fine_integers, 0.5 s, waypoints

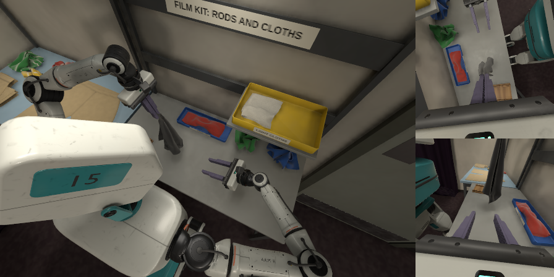R 367 -117 136, 4 91 -42, 100 -4 -1, 55. L 394 123 372, 8 -17 -98, -99 11 -10, 2. Base. Camera 77 -259 973, 44 22 -87, 43 -90 -1
36722,-11675,13620,-15635,-14862,-9896,5521,39381,12348,37234,20418,-23017,2760,198,0,0,0

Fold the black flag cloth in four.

36726,-11674,13621,-15647,-14881,-9874,5521,39875,12315,37491,18778,-25397,2322,0,-8,-1,-4
